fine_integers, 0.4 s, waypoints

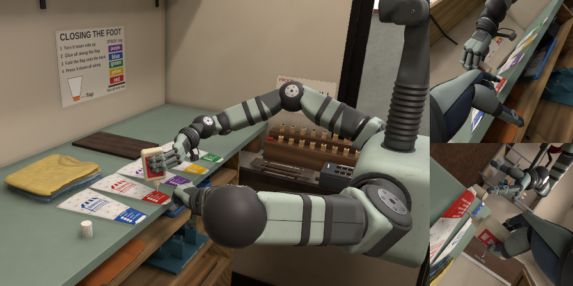R 626 84 897, 70 65 -31, -68 74 2, 23, tips 12 18 105, 18 54 106, 3 54 106, -11 53 102. L 519 107 806, 43 -25 -87, -75 44 -50, 60, tips 12 10 103, 13 -89 104, 5 -37 63, -9 -34 55. Base. Camera 77 902 1331, 39 -85 -35, -90 -43 4
62566,8351,89728,-6830,17924,5217,2326,1249,1789,10478,1789,5385,10556,344,5364,10562,-1114,5325,10221,51900,10676,80602,-13926,24339,-6494,6050,1230,1039,10326,1303,-8869,10386,477,-3672,6289,-874,-3382,5541,0,0,0

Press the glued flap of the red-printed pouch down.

60554,8835,89791,-6752,17944,5154,812,1260,3278,10123,1728,4535,10364,304,4937,10447,-1147,5234,10255,52012,11264,80649,-13927,24348,-6468,6079,1274,980,10354,1296,-8814,10366,476,-3671,6279,-872,-3375,5672,0,-26,3
